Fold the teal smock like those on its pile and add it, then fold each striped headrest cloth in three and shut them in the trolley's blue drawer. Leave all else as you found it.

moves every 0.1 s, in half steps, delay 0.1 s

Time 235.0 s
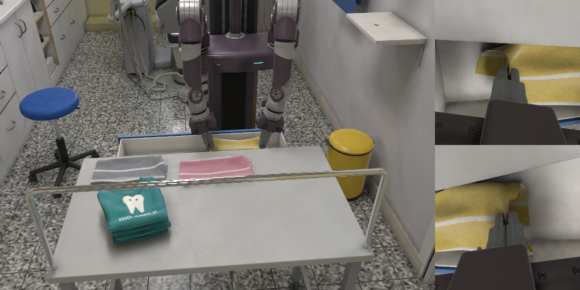C534 R491727581526596493403525498005e475606607 L540727582475596493403474498003e558607611

R502510500496504500500 L502510494492500501500
R502522496492508499500 L503522486482502501500
R504530494488510501500 L503530484478502500500
R504532496488510501500 L503532486480502500500
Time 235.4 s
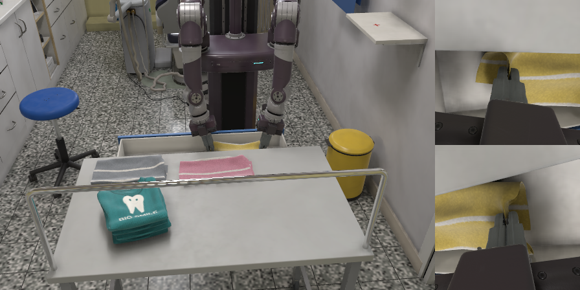C534 R491732580525596488403526501005e475610610 L540731579474595484403474502003e558612614

R502530500488508501500 L505532490482500501500
R502528502490508503500e501522518 L504528494482500499500e503542534
R502526504490508503500 L502526496482500499500
R500524506490506503500 L500524498484502499500
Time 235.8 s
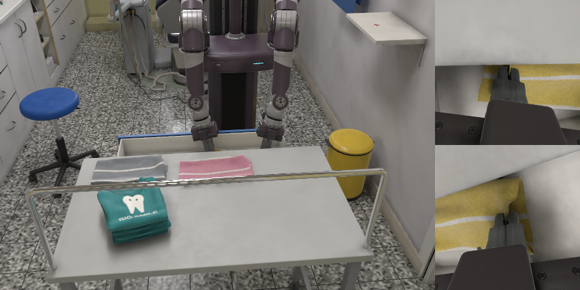C534 R492739580523595479403525505005e477618615 L541738577475593472403475505003e559621622

R500518506492504503500 L500518502490500497500
R499518508496502504500 L502518506494500498500
R500518506500502504500 L502518506496500498500
R500516504500500504500 L500516506498500498500
